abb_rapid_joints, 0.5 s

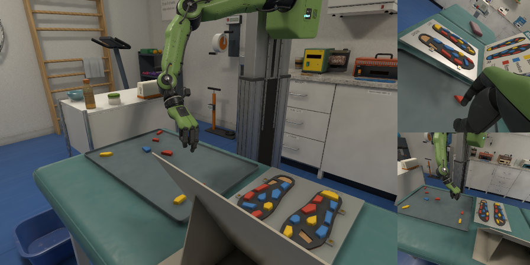R joints -55 75 66 29 66, 221 -606 114, -1 -2 -100, 99 17 -1, 14, tips 14 26 124, 15 67 126, 6 43 74, -10 40 66. Torso joints 766. Base. Camera 905 -904 452, -84 41 -36, 45 89 -2
MoveAbsJ [-55.2,74.6,65.9,29.1,66.0], vmax, fine, tool0;
g_MoveTo 13.9;
Set_thumb [14.4,26.5,124.2];
Set_index [15.4,67.5,125.9];
Set_middle [6.0,43.2,74.3];
Set_ring [-9.8,40.1,66.1];
Set_torso [765.6];
Set_base [0.0,0.0,0.0];

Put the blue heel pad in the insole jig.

MoveAbsJ [-55.4,74.9,66.4,28.7,66.3], vmax, fine, tool0;
g_MoveTo 14.1;
Set_thumb [14.6,26.2,124.2];
Set_index [15.3,67.1,125.9];
Set_middle [5.7,43.4,74.6];
Set_ring [-9.8,40.0,66.2];
Set_base [-0.1,0.0,-7.5];
